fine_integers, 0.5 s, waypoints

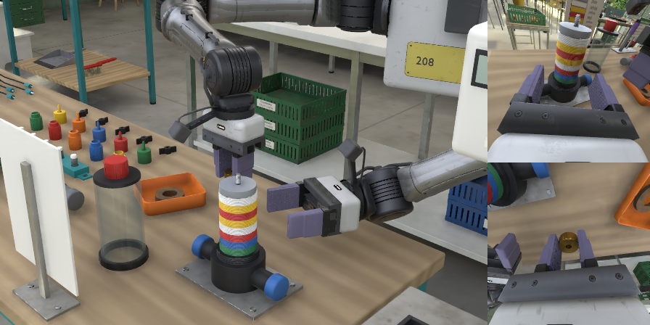R 519 -256 121, -1 0 -100, -27 -96 0, 29. L 582 -129 108, 75 -66 0, -66 -75 0, 74. Base. Camera 1366 242 582, -79 -45 -41, -49 87 0
51932,-25564,12115,-31119,4230,108,2892,58246,-12944,10819,18010,-6774,18003,7362,0,0,0

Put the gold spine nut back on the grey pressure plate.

59159,-20873,21905,-30776,6407,25,4,57451,-12328,10840,17998,-6790,17992,7362,-1,7,-2
